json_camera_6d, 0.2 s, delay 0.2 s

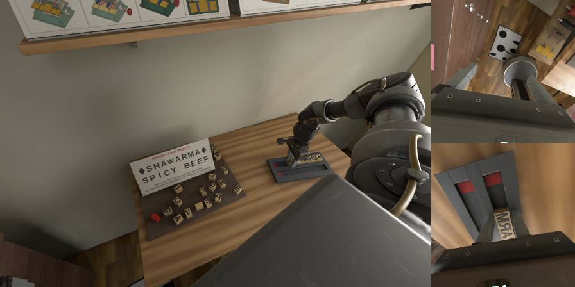R 363 85 887, 0 68 73, -16 -72 67, 38. L -483 361 402, 0 68 73, 82 -42 39, 110. Base. Head -35 47. Camera 743, 0 -68 -73
{"right": {"position": [0.363, 0.085, 0.887], "rotation": [-0.987, 0.114, -0.109, -0.158, -0.725, 0.670], "gripper": 0.038}, "left": {"position": [-0.483, 0.361, 0.402], "rotation": [-0.572, -0.601, 0.558, 0.820, -0.420, 0.389], "gripper": 0.110}, "base": [0.000, 0.000, 0.000], "head": [-0.609, 0.823]}

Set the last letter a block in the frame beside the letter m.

{"right": {"position": [0.350, 0.071, 0.862], "rotation": [-0.991, 0.096, -0.091, -0.132, -0.728, 0.673], "gripper": 0.038}, "left": {"position": [-0.483, 0.361, 0.401], "rotation": [-0.572, -0.601, 0.558, 0.820, -0.420, 0.389], "gripper": 0.110}, "base": [0.000, 0.000, 0.000], "head": [-0.609, 0.823]}
